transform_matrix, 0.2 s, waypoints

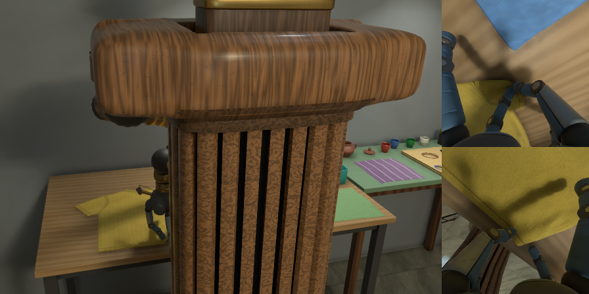R 394 112 30, 0 0 -100, 0 -100 0, 50, tips 0 -10 179, 140 0 160, 0 60 179, -140 0 160. L 708 -62 37, 0 0 -100, 17 -99 0, 0, tips 0 7 177, 140 0 161, 0 -13 180, -140 0 161. Base. Camera -889 321 872, 89 -28 -37, -29 -96 3
right matrix: 1.000 -0.003 -0.004 0.394 -0.003 -1.000 -0.002 0.112 -0.004 0.002 -1.000 0.030; gripper: 0.050; thumb: 0.000 -0.010 0.179; index: 0.140 0.000 0.160; middle: 0.000 0.060 0.179; ring: -0.140 0.000 0.160
left matrix: 0.986 0.170 0.000 0.708 0.170 -0.986 0.001 -0.062 0.000 -0.001 -1.000 0.037; gripper: 0.000; thumb: 0.000 0.007 0.177; index: 0.140 0.000 0.161; middle: 0.000 -0.013 0.180; ring: -0.140 0.000 0.161
base: 0.000 0.000 0.000

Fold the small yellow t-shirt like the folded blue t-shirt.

right matrix: 1.000 -0.003 -0.003 0.393 -0.003 -1.000 -0.001 0.115 -0.003 0.001 -1.000 0.027; index: 0.140 0.000 0.161
left matrix: 0.986 0.170 0.000 0.708 0.170 -0.986 0.001 -0.062 0.001 -0.001 -1.000 0.037; thumb: 0.000 0.004 0.175; middle: 0.000 -0.010 0.179; ring: -0.140 0.000 0.160
